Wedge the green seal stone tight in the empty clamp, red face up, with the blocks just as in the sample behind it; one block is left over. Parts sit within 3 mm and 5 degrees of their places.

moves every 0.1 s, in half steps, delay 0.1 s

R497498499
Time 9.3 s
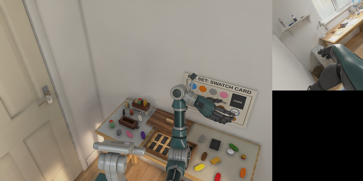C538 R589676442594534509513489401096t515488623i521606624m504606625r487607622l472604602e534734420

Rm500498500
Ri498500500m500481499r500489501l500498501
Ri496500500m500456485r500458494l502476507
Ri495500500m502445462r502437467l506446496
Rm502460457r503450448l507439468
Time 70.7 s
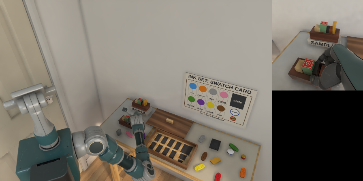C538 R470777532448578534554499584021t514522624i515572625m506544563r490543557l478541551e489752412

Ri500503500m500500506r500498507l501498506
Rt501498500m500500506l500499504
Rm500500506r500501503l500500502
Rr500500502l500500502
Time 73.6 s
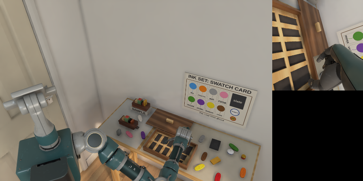C538 R558770471537593508485498599032t515515624i515579625m506544574r490540566l479540559e503730375

R586512437506478468500
R585514437506478468500
R581516439507480469500
R577520444507480471500
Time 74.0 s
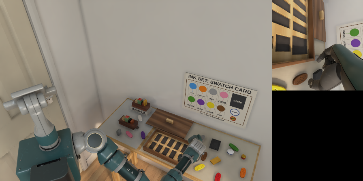C538 R577772458554582519470498595032t515515624i515579625m506544574r490540566l479540559e501731372

R571524447507482474500
R566530449507482474500
R550524462505486479500
R525512483
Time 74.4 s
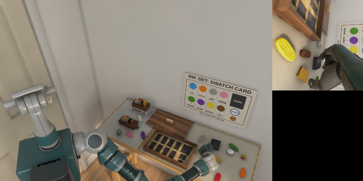C538 R591778448564571529459500591032t515515624i515579625m506544574r490540566l479540559e500734376

hold
hold
hold
hold
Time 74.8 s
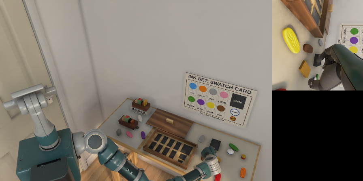C538 R592778448564570530458500591032t515515624i515579625m506544574r490540566l479540559e500734376

hold
R496498505
hold
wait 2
R514516509502500499500
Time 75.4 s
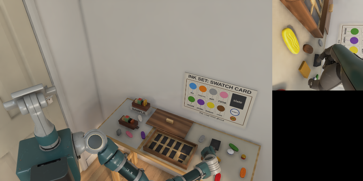C538 R591778448565570530458500591032t515515624i515579625m506544574r490540566l479540559e500734376

R528532515
R533536519
R526528516
R519520510
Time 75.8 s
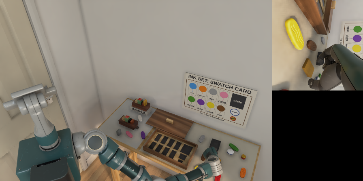C538 R597784451564570530458500591032t515515624i515579625m506544574r490540566l479540559e504735386

R513514507
R507508505
hold
hold
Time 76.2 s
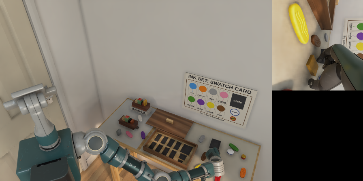C538 R600787452565570530458500591032t515514624i515579625m506544574r490540566l479540559e506734390

hold
Rt500506500i500495500
hold
Ri500495500
Rt500504500i500495500
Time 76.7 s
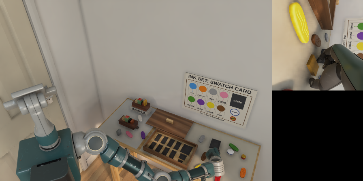C538 R600787452565570530458500591025t515519624i515575625m506544574r490540566l479540559e506734390

Rt500504500i500495500
Ri500495500
Rt501504500i500495500
Rt501504500i500495500
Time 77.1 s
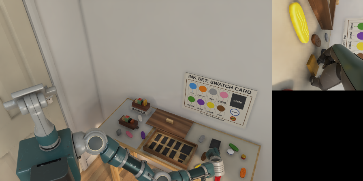C538 R600787452565570530458500591019t514523624i515569625m506544574r490540566l479540559e506734390

Rt500504500i500495500
Rt500501500i500499500
Rt501506499i501494499l500500499
Rt501511498i501489497m500500497r500500497l500500497
R496486502t501510498
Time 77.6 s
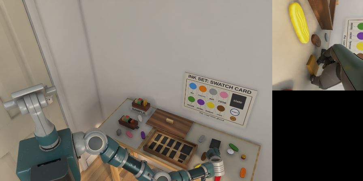C538 R600787452565570530458500591015t515525624i515566626m506544573r490540565l479540558e506734390

R496462500t501509498i501491498m500500497r500500497
R496454500t501507498i501493498m500500497r500500497l500500498
Rm500500497l500501498
Rm500500497r500500497l500501498
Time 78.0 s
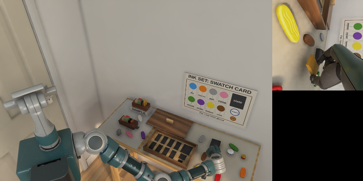C538 R600780452565570530458500591015t515525624i515566625m507544568r490540561l479540555e506733387

Rm500500497r500501498l500501498
hold
R480482508500502500500
R450454522500506500500t500508499r499501499
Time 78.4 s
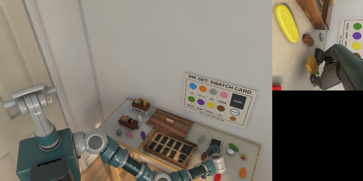C538 R599780453565570530458500591015t515525624i515566625m507544566r490541559l478541553e506733386

R422436532500508500500
R407434538500508500500
R400448541500508500500t500509498i501491498m500501499r500501499l500500499
R398462547500510500500t501511498i502490498m500501498r500501498
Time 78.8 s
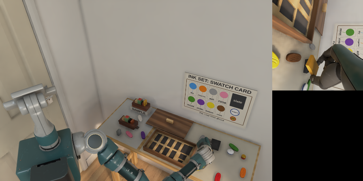C538 R579767460567570525465500594015t514525624i515566625m507544565r490542558l478541553e499733372

R395478549501510502500t501509498i502491498m500501498l500501498
R392486548501510502500t501507498i501493498l501500499
R389492547501510502500l501500500
R390494549500510500500m500499501r500500501
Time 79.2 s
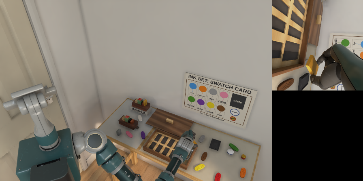C538 R561764469568570521471500596015t515525624i515566625m507545564r490543557l478541552e493737368

R392494548500510500500
R392494548500510500500t501508499i501492499e452560539
R392496548500510500500i501493499e447562546
R392498548500510500500e446558551
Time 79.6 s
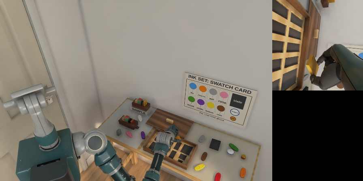C538 R539764478569570516477500597015t515525624i515566626m507544565r490543558l479541552e482749375

R393498545498510501500e445552554
R393498545498510501500i501492498e442550558
R392500548500510500500t500509498i501491497e457538552
R392500548500510500500t500507499i501492498m500501499r500500499e469528548
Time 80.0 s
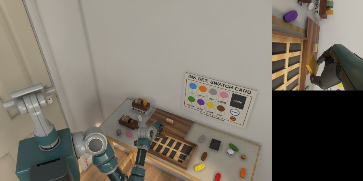C538 R517764488570571511484500599015t515525624i515566626m507544565r490543558l479541552e471759386

R393500545500510500500t500509498i501491498e480520549
R393502545500510500500t501510498i502490498e479518554
R393504545500508500500t501512497i502488497l500500499e483516558
R393506545499508503500t501513497i502487497m500500499r500501499e479516563
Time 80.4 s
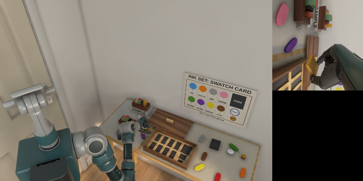C538 R496764497571571506491500600015t514525624i516566626m507545564r490542557l478541552e467763396

R394506544499510503500t502515496i502486496e466516568
R393508545500510500500i502485495e469512570
R392510543500510500500e467508571
R394510542500510500500e475504577
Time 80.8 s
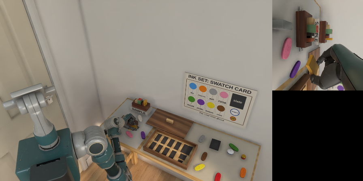C538 R474766506570571501498500600014t515526624i516565625m507545563r490543556l478541551e460765410

R394512544501510502500e463500576
R396514543500510500500e468496578
R397518541498508501500e472490576
R405524539500508500500e471488569
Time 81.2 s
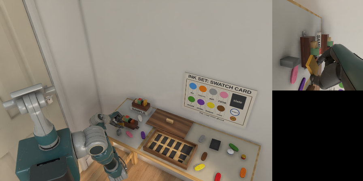C538 R453769515570571496505501600014t515526624i515565625m507545563r490543556l478541551e454765426

R415532536501508502500e455492553
R422542532501508502500e443496537
R427546529501506502500t501513497i501488497l500501500e441494529
R429550528501506502500t501509498i501492498e443492525
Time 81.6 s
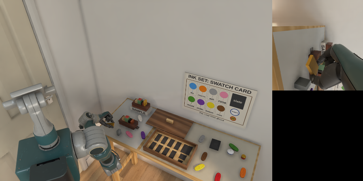C538 R437778522570571492511501599015t515526624i515565625m507545563r490543556l478542551e443763435

R445548520t501510498i501491498e463492524
R471542509t501512497i502489497e496494518
R494530501500500500500t501513497i502487497e517496511
R502518499t501512497i502488497
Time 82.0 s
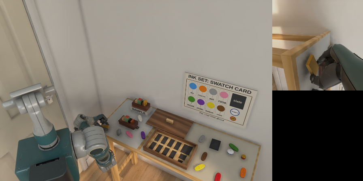C538 R430787525570571490513501599015t515526624i515566626m507545563r490543556l478542551e440762439

R501510497t501507498i501493498
Rm500500501r500499500l501499501
Ri501492498r500499501
Rt500507499i501492498
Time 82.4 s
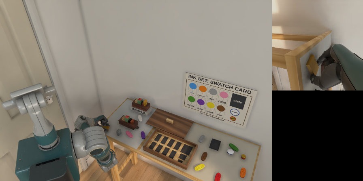C538 R430788525569571491513500599015t515526624i515566625m507545564r490542557l478541552e441762439

Rm500500501
Rt500504499i500496499
Rt501500500i501500500m500500499
Rt500499500i500501500m500500499
Rt500499500i500502500
Rt500498500i500503500
